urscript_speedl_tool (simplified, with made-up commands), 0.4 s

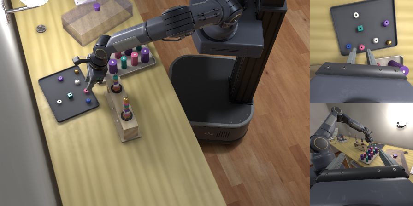R 116 1237 1526, -39 10 -92, -92 6 39, 110. L -216 1474 1034, -34 94 -7, -22 0 98, 31. Base. Camera 1537, 3 84 54, 100 -3 0

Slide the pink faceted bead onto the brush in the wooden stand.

right: speedl(in_tool([0.000, 0.000, 0.000, 0.00, 0.00, 0.00]), a=5)
right: rq_move(0)
left: speedl(in_tool([-0.001, 0.002, 0.016, 0.00, -0.01, -0.01]), a=5)
left: rq_move(184)
set_base([0.000, 0.000, 0.000])
